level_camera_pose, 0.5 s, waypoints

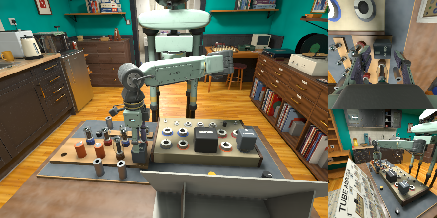R -100 405 492, 0 100 0, -8 0 -100, 61. Base. Camera 514, -1 48 88, 100 2 0
R475601373500600500492500400061 B500500500

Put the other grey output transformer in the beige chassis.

R475611373
